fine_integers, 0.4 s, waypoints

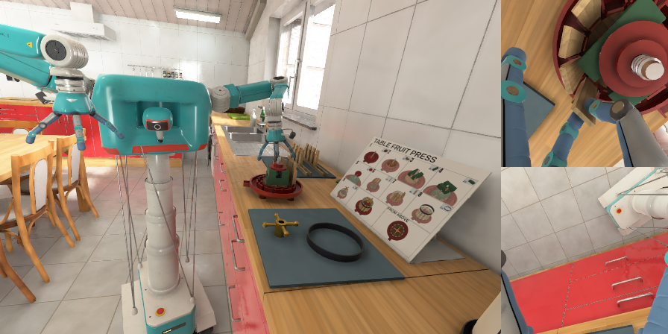R 372 -240 245, 1 0 -100, -13 99 0, 126, tips 0 -95 108, 95 0 109, 0 95 109, -93 0 110. L 316 442 137, 6 14 -99, 88 -48 -2, 2, tips 0 8 123, 77 0 122, 0 -7 123, -76 0 121. Base. Camera 1104 -155 416, -81 48 -32, 49 87 8
37217,-24031,24546,-1975,31286,7,12610,0,-9457,10775,9493,0,10875,0,9514,10862,-9279,0,11012,31555,44151,13699,-26168,-15518,-1943,204,0,834,12272,7741,0,12152,0,-710,12292,-7574,0,12133,0,0,0

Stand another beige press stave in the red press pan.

37224,-24035,24544,-1974,31291,8,12610,0,-9465,10768,9523,0,10850,0,9484,10888,-9484,0,10825,31532,44171,12678,-26168,-15531,-1945,0,0,-768,11187,7732,0,12158,0,1643,10635,-7540,0,12148,2,0,1
